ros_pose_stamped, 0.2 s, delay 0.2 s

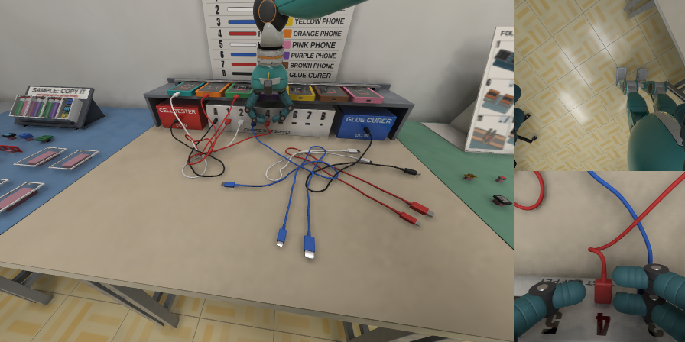R 474 -424 53, 3 -6 -100, 75 66 -2, 20, tips 0 -19 130, 12 18 131, -12 18 130. L 346 331 490, 0 0 -100, 0 -100 0, 126, tips 0 75 145, 12 -74 147, -12 -74 147. Base. Head -46 39. Camera 168 -62 255, 54 -56 -63, -72 -70 0
right_pose: {position: {x: 0.4743, y: -0.4244, z: 0.0529}, orientation: {x: 0.409, y: 0.912, z: -0.022, w: 0.029}}
right_gripper: {position: 0.0199}
right_thumb: {thumb_x: 0.0000, thumb_y: -0.0191, thumb_z: 0.1299}
right_index: {index_x: 0.0115, index_y: 0.0178, index_z: 0.1307}
right_middle: {middle_x: -0.0115, middle_y: 0.0180, middle_z: 0.1302}
left_pose: {position: {x: 0.3459, y: 0.3305, z: 0.4904}, orientation: {x: -1.000, y: 0.000, z: 0.000, w: 0.001}}
left_gripper: {position: 0.1261}
left_thumb: {thumb_x: 0.0000, thumb_y: 0.0751, thumb_z: 0.1454}
left_index: {index_x: 0.0115, index_y: -0.0741, index_z: 0.1465}
left_middle: {middle_x: -0.0115, middle_y: -0.0741, middle_z: 0.1465}
base: {forward: 0.0000, left: 0.0000, turn_left: 0.000}
head: {pan: -0.800, tilt: 0.682}

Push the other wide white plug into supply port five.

right_pose: {position: {x: 0.4543, y: -0.4040, z: 0.1176}, orientation: {x: 0.417, y: 0.908, z: -0.021, w: 0.026}}
right_gripper: {position: 0.0247}
right_thumb: {thumb_x: 0.0000, thumb_y: -0.0212, thumb_z: 0.1297}
right_index: {index_x: 0.0115, index_y: 0.0203, index_z: 0.1302}
right_middle: {middle_x: -0.0115, middle_y: 0.0205, middle_z: 0.1304}
left_pose: {position: {x: 0.3460, y: 0.3305, z: 0.4903}, orientation: {x: -1.000, y: 0.000, z: 0.000, w: 0.001}}
base: {forward: -0.0001, left: 0.0001, turn_left: 0.000}
head: {pan: -0.798, tilt: 0.682}
